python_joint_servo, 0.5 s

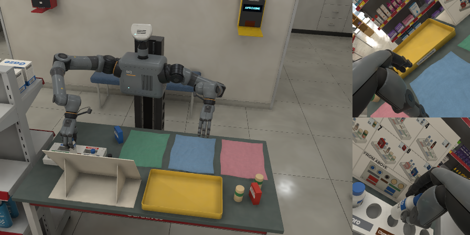R joints 91 72 -93 87 -98 48 -140, 657 -215 146, 0 0 -100, 100 2 0, 28, tips 17 22 124, 25 66 124, 6 68 125, -14 43 57. L joints -26 62 42 136 70 -82 19, 416 442 195, 0 0 -100, -100 0 0, 96, tips 17 13 122, 29 -106 123, 6 -107 125, -18 -107 121. Torso joints 591. Base. Camera 1857 524 1200, -83 -13 -55, -19 98 4
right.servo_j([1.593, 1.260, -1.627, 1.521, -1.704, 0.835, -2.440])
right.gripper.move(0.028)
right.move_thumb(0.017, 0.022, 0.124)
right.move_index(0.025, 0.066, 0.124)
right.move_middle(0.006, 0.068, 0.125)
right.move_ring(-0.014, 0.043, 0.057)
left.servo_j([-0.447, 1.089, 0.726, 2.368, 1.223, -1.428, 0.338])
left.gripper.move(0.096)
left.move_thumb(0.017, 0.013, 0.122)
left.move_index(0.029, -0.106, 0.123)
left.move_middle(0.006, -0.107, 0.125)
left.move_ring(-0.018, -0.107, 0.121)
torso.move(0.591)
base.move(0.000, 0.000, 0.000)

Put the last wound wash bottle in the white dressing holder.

right.servo_j([1.580, 1.186, -1.630, 1.572, -1.789, 0.816, -2.345])
right.gripper.move(0.013)
right.move_thumb(0.018, 0.033, 0.122)
right.move_index(0.025, 0.063, 0.124)
right.move_middle(0.006, 0.062, 0.123)
right.move_ring(-0.013, 0.043, 0.057)
left.servo_j([-0.448, 1.088, 0.727, 2.370, 1.223, -1.429, 0.338])
